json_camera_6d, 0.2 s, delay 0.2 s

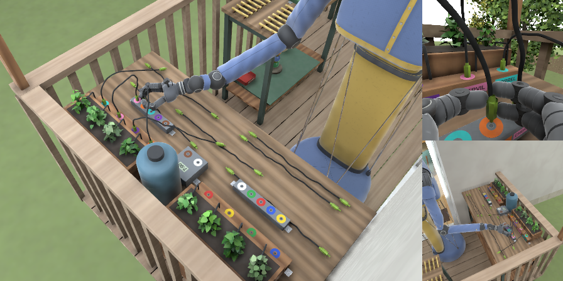R -322 -188 1722, -96 27 0, -22 -79 58, 5, tips 0 -17 158, 15 7 159, -15 15 160. Base. Camera 2195, 0 -58 -81
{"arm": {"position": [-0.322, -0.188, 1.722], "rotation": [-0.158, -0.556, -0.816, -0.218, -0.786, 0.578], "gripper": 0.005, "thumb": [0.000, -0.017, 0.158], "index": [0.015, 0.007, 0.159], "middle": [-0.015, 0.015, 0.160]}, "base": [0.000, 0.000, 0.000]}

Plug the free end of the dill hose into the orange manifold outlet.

{"arm": {"position": [-0.325, -0.181, 1.731], "rotation": [-0.208, -0.551, -0.808, -0.217, -0.780, 0.587], "gripper": 0.000, "thumb": [0.000, -0.001, 0.148], "index": [0.015, -0.007, 0.151], "middle": [-0.015, 0.001, 0.152]}, "base": [0.000, 0.000, 0.000]}
